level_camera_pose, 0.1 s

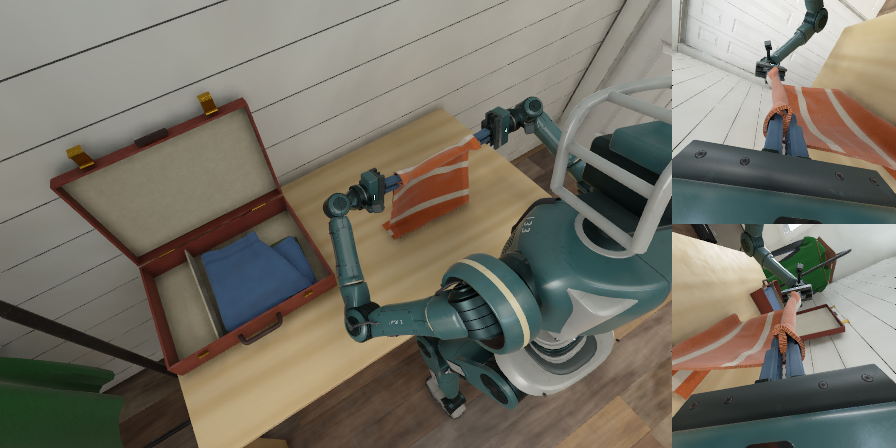R 322 761 743, -87 13 -47, -21 -97 12, 6. L 114 761 628, 87 13 48, -1 97 -24, 6. Base. Camera 1006, -8 84 54, 100 9 0
R581690436413513453479403512006 L529690407587513548499597476006 B500500500

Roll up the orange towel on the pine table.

R583690431413514452478403511004 L531690402587514548498597476004
